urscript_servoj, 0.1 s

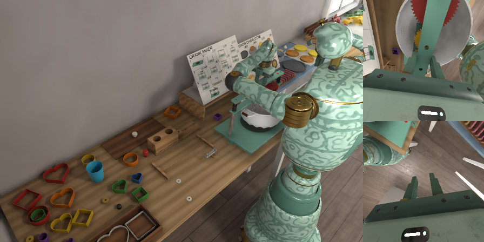R joints 109 103 -84 135 -126 133 -60, 256 -420 1118, -1 2 -100, 70 -71 -2, 31. L joints 93 3 -79 93 -137 127 -46, 395 -52 1086, 0 2 -100, -100 1 0, 34. Torso joints 371. Base. Camera -273 1162 1943, 56 -52 -65, -68 -73 0
servoj([1.9003, 1.8022, -1.4670, 2.3649, -2.2064, 2.3224, -1.0464]) # right
rq_move(184) # right
servoj([1.6191, 0.0485, -1.3837, 1.6310, -2.3922, 2.2170, -0.7955]) # left
rq_move(177) # left
set_torso([0.371])
set_base([0.000, 0.000, 0.0000])

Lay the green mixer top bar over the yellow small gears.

servoj([1.6166, 0.0479, -1.3859, 1.6291, -2.3933, 2.2137, -0.7949]) # left
rq_move(254) # left
